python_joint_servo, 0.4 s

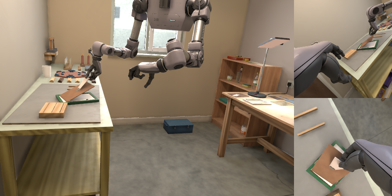R joints -13 17 112 8 -93 -157, 365 -412 161, 66 -28 -69, -68 16 -71, 0, tips 15 42 124, 21 54 125, 5 52 125, -12 43 56, -28 40 51. L joints 23 9 86 69 -88 -57, 537 135 261, -1 -45 -89, -34 84 -42, 66, tips 15 -6 124, 24 -88 125, 5 -87 125, -11 -40 66, -27 -38 59. Torso joints 768. Base. Camera 1417 720 496, -82 -50 -29, -54 84 8
right.servo_j([-0.220, 0.295, 1.960, 0.146, -1.620, -2.734])
right.gripper.move(0.000)
right.move_thumb(0.015, 0.042, 0.124)
right.move_index(0.021, 0.054, 0.125)
right.move_middle(0.005, 0.052, 0.125)
right.move_ring(-0.012, 0.043, 0.056)
right.move_little(-0.028, 0.040, 0.051)
left.servo_j([0.396, 0.154, 1.505, 1.203, -1.544, -0.997])
left.gripper.move(0.066)
left.move_thumb(0.015, -0.006, 0.124)
left.move_index(0.024, -0.088, 0.125)
left.move_middle(0.005, -0.087, 0.125)
left.move_ring(-0.011, -0.040, 0.066)
left.move_little(-0.027, -0.038, 0.059)
torso.move(0.768)
base.move(0.000, 0.000, 0.000)

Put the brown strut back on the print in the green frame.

right.servo_j([-0.161, 0.205, 1.892, 0.046, -1.617, -2.687])
right.move_thumb(0.019, 0.071, 0.109)
right.move_index(0.020, 0.038, 0.118)
right.move_middle(0.005, 0.039, 0.117)
right.move_ring(-0.012, 0.042, 0.056)
right.move_little(-0.027, 0.040, 0.051)
left.servo_j([0.395, 0.154, 1.505, 1.204, -1.544, -0.996])
left.move_little(-0.027, -0.038, 0.060)
